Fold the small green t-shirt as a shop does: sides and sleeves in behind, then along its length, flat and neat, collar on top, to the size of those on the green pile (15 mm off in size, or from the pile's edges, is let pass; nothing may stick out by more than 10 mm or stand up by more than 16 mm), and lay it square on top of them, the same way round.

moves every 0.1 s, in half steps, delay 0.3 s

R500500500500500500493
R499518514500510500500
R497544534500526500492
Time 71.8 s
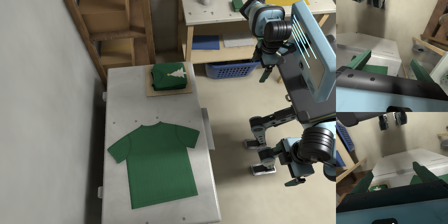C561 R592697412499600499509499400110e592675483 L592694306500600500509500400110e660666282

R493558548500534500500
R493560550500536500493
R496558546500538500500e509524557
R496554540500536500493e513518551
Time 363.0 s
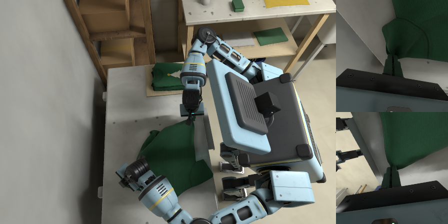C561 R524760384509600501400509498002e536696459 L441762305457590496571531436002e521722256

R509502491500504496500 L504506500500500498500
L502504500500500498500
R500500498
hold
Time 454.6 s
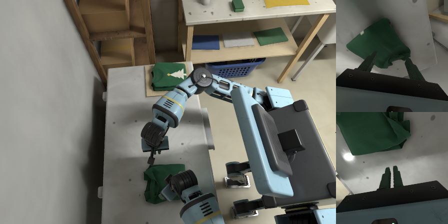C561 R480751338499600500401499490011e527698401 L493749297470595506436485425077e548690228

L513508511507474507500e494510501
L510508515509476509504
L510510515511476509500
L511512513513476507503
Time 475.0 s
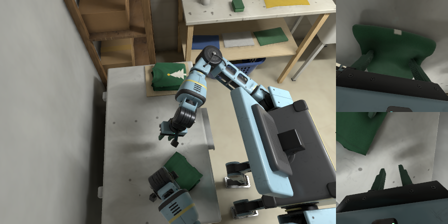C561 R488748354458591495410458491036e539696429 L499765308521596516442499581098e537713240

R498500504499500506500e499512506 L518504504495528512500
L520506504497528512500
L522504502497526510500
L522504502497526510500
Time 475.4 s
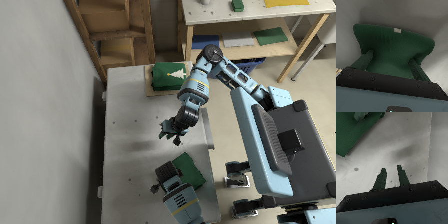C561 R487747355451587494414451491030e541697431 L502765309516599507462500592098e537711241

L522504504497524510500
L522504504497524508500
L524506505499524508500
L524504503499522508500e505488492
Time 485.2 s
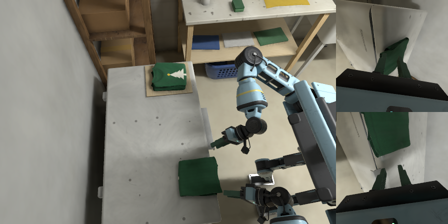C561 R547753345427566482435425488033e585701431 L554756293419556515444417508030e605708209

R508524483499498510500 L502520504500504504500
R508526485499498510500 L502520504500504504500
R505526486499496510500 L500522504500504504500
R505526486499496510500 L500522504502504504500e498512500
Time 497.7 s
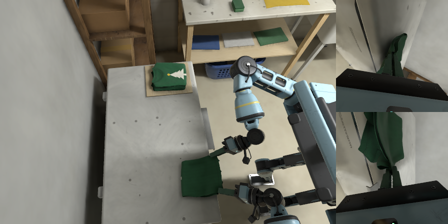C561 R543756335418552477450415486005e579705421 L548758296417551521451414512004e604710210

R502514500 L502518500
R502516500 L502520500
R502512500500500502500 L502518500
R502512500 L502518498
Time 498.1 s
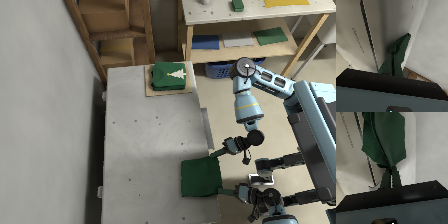C561 R544759335417551477451414486005e578706420 L549762296416550521451414513004e602714211

R502510500 L500514500500500502510
L498508502500500502509
L496504502500500500510
L496502502
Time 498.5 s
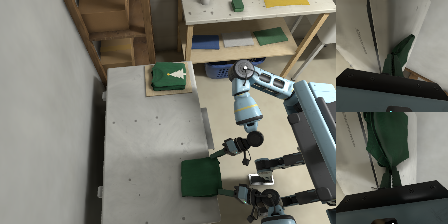C561 R544762335417551476451414486005e577709420 L549766296416550521451414513005e602717211

L496502502502500500514
L496502502
L496502500500500500500
L502500498
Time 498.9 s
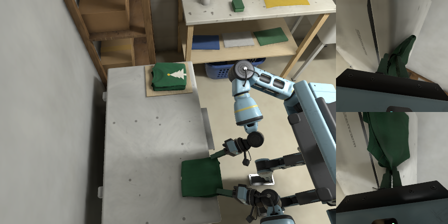C561 R544762335417551477451414486005e577709420 L548767297416550521452413513028e601718211

L507500495
L511500493
L511502495e502492498
L506500497e502496500
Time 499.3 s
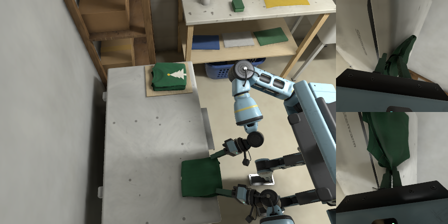C561 R544762335417551477451414486005e577709420 L548768296416550521452413512029e601719211

R500500502
L500500500
hold
hold
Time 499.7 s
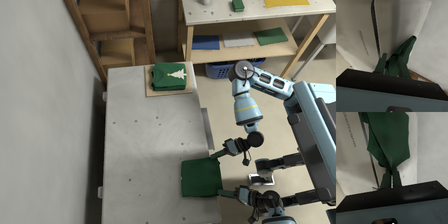C561 R544762335417550477452414486005e577709420 L550767295416550521452413512029e602718210

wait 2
L500498498500500500497
L500498498500500500493
L502496496
L504494496500500500495
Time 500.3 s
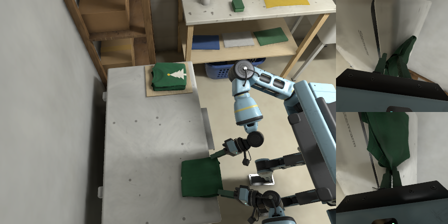C561 R544762335417551477451414486005e577709420 L550768295416550521452413512029e602718210

L502494498
L502494498500500500496
L502494498
L500492500
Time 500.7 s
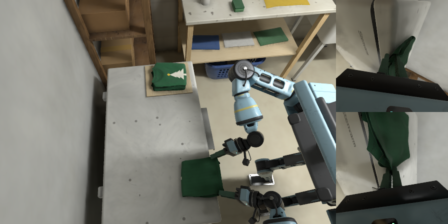C561 R544762335417551477451414486005e577709420 L550767295416550521452413512017e603718209

L500492500
L500492500
L498494500
hold
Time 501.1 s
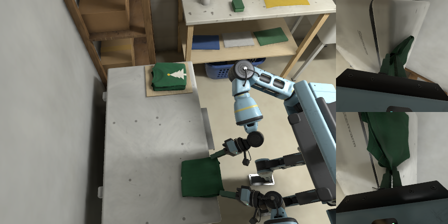C561 R544762335417551477451414486005e577709420 L551765295416550521452413512013e603717209

hold
hold
L500502500500500500496
L500502502500500500487
L500502502
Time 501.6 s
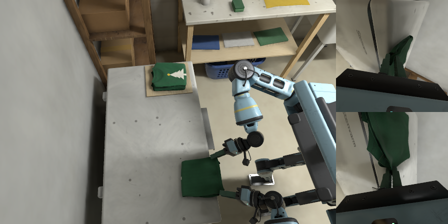C561 R544762335417551477451414486005e577709420 L550764294416550521452413512013e604716209

L502502500
hold
hold
hold
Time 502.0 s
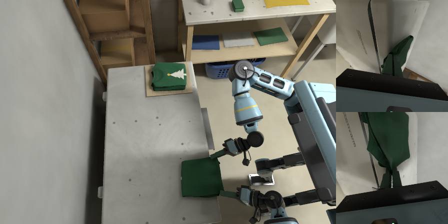C561 R544762335417551477451414486005e577709420 L551765295416550521452413512002e603717209

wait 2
R498492500 L498492500
R498486498 L496484500
R498482498 L496480500
R496480498 L496478500
R496480500 L496478500e504478502
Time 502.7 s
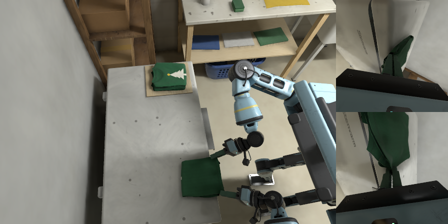C561 R544762335417551477451414486005e577709420 L551764295416550521452413512002e603716209

R496480500 L494478499
R494480497 L494478499500500498500
R492480497500500498500 L492476499
R490478497 L490476497498500498500
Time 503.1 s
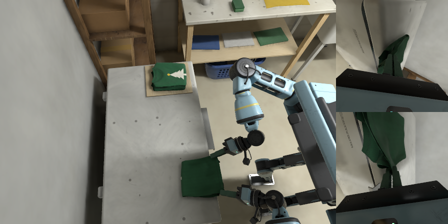C561 R543757335417550477451414486005e578705421 L549758295416550521452413512002e605711209

R490478497498500498500 L488476497
R490478497498500496500e508480501 L488476497500500498500
R490478499 L488478497500500496500
R488480499 L486478499
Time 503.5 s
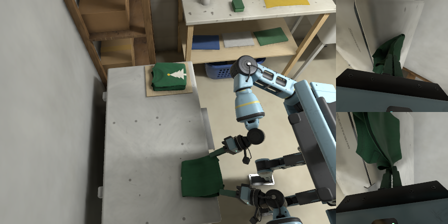C561 R542753334417551477451414486005e579704421 L548754294417551521451414512002e605709209

R486480499500500498500 L486478499500500498500
R486482499 L486480499
R486482499500500498500 L484480498500500498500e506480499
R486484499 L484482498
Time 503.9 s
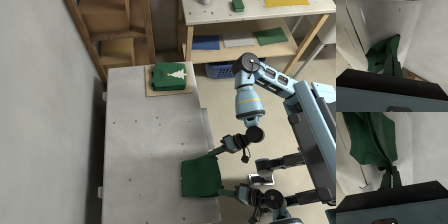C561 R539748334418553476449415486005e581700422 L545749294418553521449415512002e607706208

R486484497500500498500 L484482498500500498500
R486486499500500498500 L484484496500500498500
R486486499500500498500 L482486496500500498500
R484488498500500498500 L484488498500500498500
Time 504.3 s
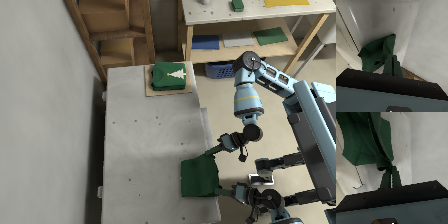C561 R536744333419554477448416486005e581698422 L542744293418554521448416512002e608702209

R486490497 L486490499500500498500
R492494499 L490494499
hold
hold
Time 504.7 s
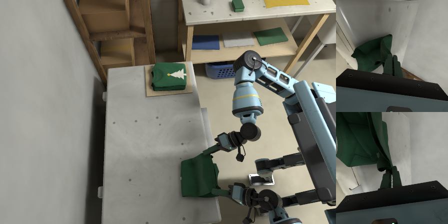C561 R533741333420555477446417486005e582697422 L538741293419555522446416512002e608701209

hold
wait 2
R494492499500500496500 L492492499500500496500
R488482499501502494500 L484482498501502494500
R484478498501502494500e505480492 L480478500501502494500
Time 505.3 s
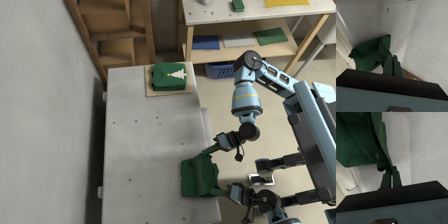C561 R532740333420555477446417486005e582697422 L537740293419555522446417512002e608700209

R484480498501502492500 L480478498501502494500
R482478498501502492500 L478478500501502494500
R482480498501502492500 L474480499501502494500
R480480500501502492500 L474480499501504492500
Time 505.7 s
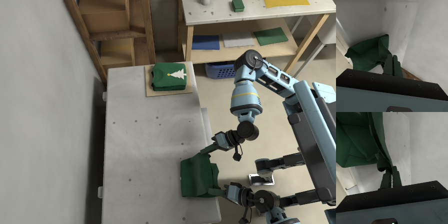C561 R529737332422559478443419486005e583694421 L533737292422558523443419512002e608698210

R476480500501504492500 L472480497501504492500
R474482499499504492500 L470482497499502492500
R474482499499502492500 L470484499499502492500
R472482499501502492500 L468484501501502490500
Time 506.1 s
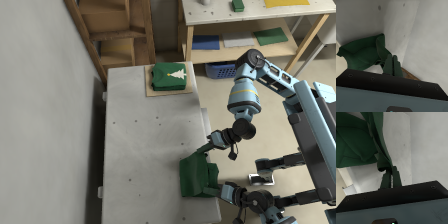C561 R525732332426564480437423487005e583692419 L528732292426563525438422513002e607696212

R470484499501502490500 L466484499501502490500
R468486499501502490500 L464484498501502490500e485492525
R468488499501502490500 L464488498501502490500
R468492501499502492500 L464492500499502492500
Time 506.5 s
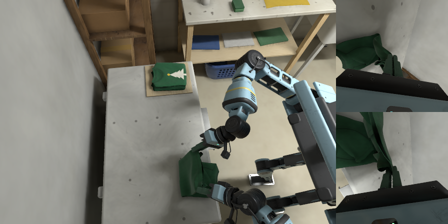C561 R519729332429568481433427488005e582691416 L522729292431567526434426514002e605695215

R466496499499502494500 L462496500499502494500
R466498501501502494500 L462496498501502494500
R466498501501502494500 L462498498501502494500
R466498501501504494500 L462498500500502496500
